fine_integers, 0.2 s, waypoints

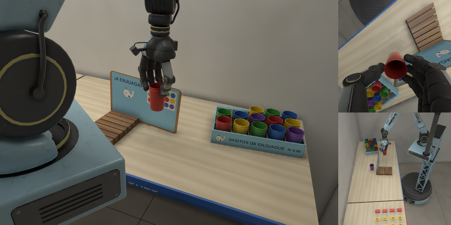R 499 285 234, 1 0 -100, 6 100 0, 52, tips 0 -36 175, 30 32 177, 0 39 179, -30 31 177. Base. Camera 47 -386 584, 53 70 -49, 82 -58 5
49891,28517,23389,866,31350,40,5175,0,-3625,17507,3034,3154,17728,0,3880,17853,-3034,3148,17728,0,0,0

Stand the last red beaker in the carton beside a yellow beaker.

58791,22928,24659,894,31337,-37,3788,0,-3147,17428,3034,3143,17734,0,3028,17721,-3034,3119,17723,33,1,-1
